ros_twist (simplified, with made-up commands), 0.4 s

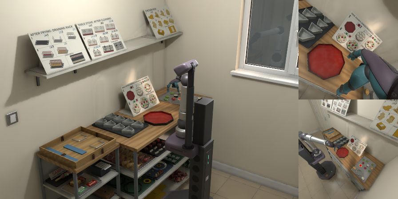R 349 -297 285, 0 0 -100, 100 0 0, 96, tips 15 -10 124, 24 101 125, 6 104 125, -10 40 67, -22 39 60. Base. Camera -1193 2254 1406, 54 -76 -37, -82 -58 0

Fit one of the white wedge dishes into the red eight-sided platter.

twist: {linear: {x: 0.096, y: 0.152, z: -0.100}, angular: {x: 0.00, y: 0.00, z: 0.00}}
gripper: {position: 0.083}
thumb: {thumb_x: 0.000, thumb_y: 0.014, thumb_z: 0.004}
index: {index_x: 0.000, index_y: -0.004, index_z: 0.001}
middle: {middle_x: 0.000, middle_y: -0.007, middle_z: 0.001}
ring: {ring_x: 0.000, ring_y: 0.000, ring_z: -0.002}
little: {little_x: 0.002, little_y: 0.000, little_z: -0.003}
cmd_vel: {linear: {x: 0.000, y: 0.000}, angular: {z: 0.000}}
